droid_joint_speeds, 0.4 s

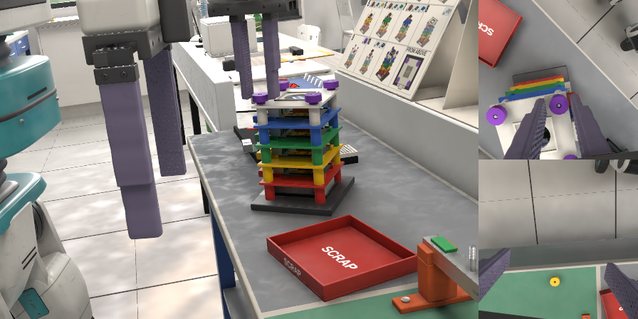R joints -28 111 26 105 107 -82 23, 403 -429 208, 0 0 -100, 0 100 0, 128. L joints 94 11 -86 79 93 -95 134, 485 11 196, 0 0 -100, -91 41 0, 33. Torso joints 380. Base. Camera 510 -901 379, -7 95 -30, 99 4 -11

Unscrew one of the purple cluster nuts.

[0.00, 0.00, 0.00, 0.00, 0.00, 0.01, 0.00, 0.00, -0.04, 0.01, 0.05, 0.02, -0.05, -0.03, -2.15, 0.74, 0.003, 0.000, 0.000, 0.000]
